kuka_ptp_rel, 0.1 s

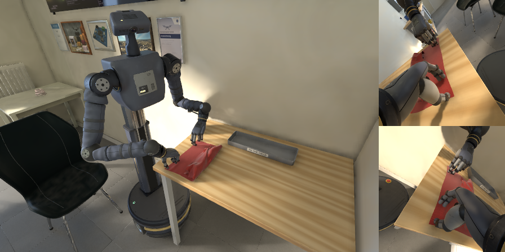R joints 8 29 -35 111 60 -76 -54, 346 -69 15, 0 4 -100, -6 100 4, 41, tips 14 18 124, 23 74 125, 6 74 125, -10 40 66, -21 39 60. L joints -19 19 0 123 53 -84 -62, 310 174 16, 2 -3 -100, -29 96 -4, 41, tips 14 -18 124, 24 -73 125, 6 -73 125, -10 -40 66, -21 -39 60. Torso joints 810. Base. Camera 1004 -524 734, -63 58 -52, 70 71 -6

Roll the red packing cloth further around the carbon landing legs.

R: PTP_REL {A1 0.07, A2 -0.16, A3 -0.13, A4 0.07, A5 -0.18, A6 -0.04, A7 0.21}
R: GRIP(24.4)
R: SET_thumb({thumb_x 0.1, thumb_y 1.5, thumb_z 0.0})
R: SET_index({index_x 0.0, index_y -1.1, index_z 0.0})
R: SET_middle({middle_x 0.0, middle_y -1.2, middle_z -0.1})
L: PTP_REL {A1 0.21, A2 -0.15, A3 -0.30, A4 -0.04, A5 -0.21, A6 -0.06, A7 0.27}
L: GRIP(22.1)
L: SET_thumb({thumb_x 0.1, thumb_y -1.3, thumb_z -0.5})
L: SET_index({index_x -0.5, index_y 1.4, index_z -0.5})
L: SET_middle({middle_x 0.0, middle_y 1.0, middle_z -0.1})
